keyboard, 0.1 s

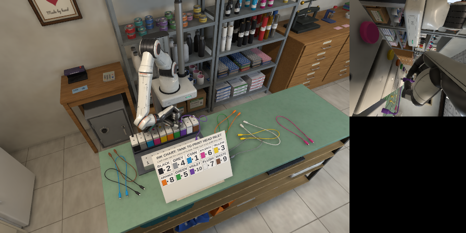R -15 975 864, 85 51 -13, 18 -6 98, 0, tips 24 53 154, 26 80 156, 9 64 89, -14 61 80, -31 59 72. Base. Camera 1960, -5 73 69, 100 7 0

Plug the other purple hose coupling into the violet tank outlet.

> f1
